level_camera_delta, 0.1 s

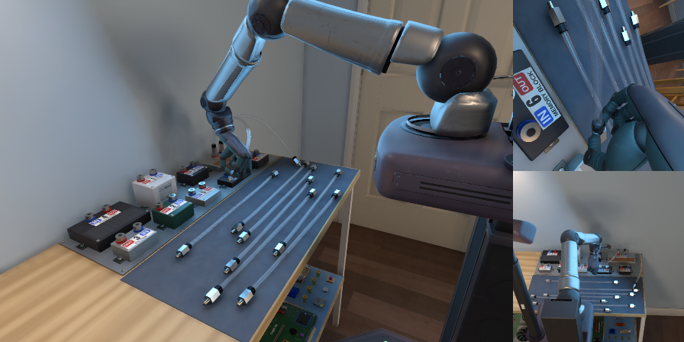R -85 398 855, -31 92 -25, 94 25 -24, 5, tips 20 32 108, 18 60 108, 7 45 63, -10 42 56, -22 42 51. Base. Camera 451, -1 40 91, 100 3 0

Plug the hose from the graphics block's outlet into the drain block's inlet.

R494462530521493500495t501526481i506475482m500500500r499501499l500501499
